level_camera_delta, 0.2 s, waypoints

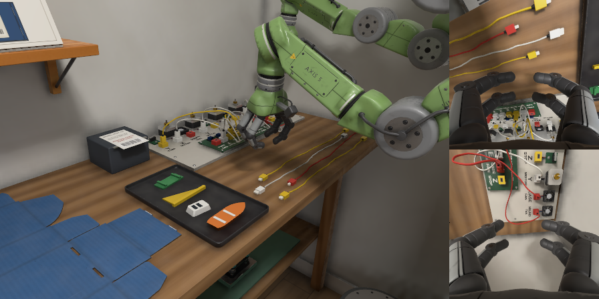R 200 229 1255, -10 99 6, -75 -12 65, 59, tips 18 -40 142, 18 35 137, -18 35 138, -18 -35 138. L 102 328 776, -1 99 17, -87 7 -49, 26, tips 19 21 131, 18 -21 131, -18 -21 130, -18 21 131. Base. Camera 416, 1 41 91, 100 -1 0

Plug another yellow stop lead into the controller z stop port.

R575498438509500508477t501511489i500489493m500488492r500512492 L500500500499499500501t500500500i500500500m500500500r500500500 B500500500
